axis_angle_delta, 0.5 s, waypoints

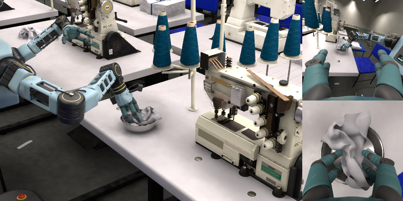R 483 -392 801, 32 -24 -92, -59 -81 0, 44, tips 19 -31 131, 19 29 132, -19 29 131, -19 -29 131. L 496 72 1016, -18 -98 -8, -96 16 22, 112, tips 19 66 131, 19 -66 131, -19 -66 131, -19 66 131. Camera -478 -1786 1691, 54 72 -43, 80 -60 -1

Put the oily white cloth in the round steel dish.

right position: -0.2 0.1 2.6; gripper: 5.6; thumb: 0.0 -0.5 0.0; index: 0.0 0.7 0.0; middle: 0.0 1.2 -0.1; ring: 0.0 -0.7 0.0
left position: 0.0 0.0 0.0; rotation: -0.69 -0.57 -0.44 0.1
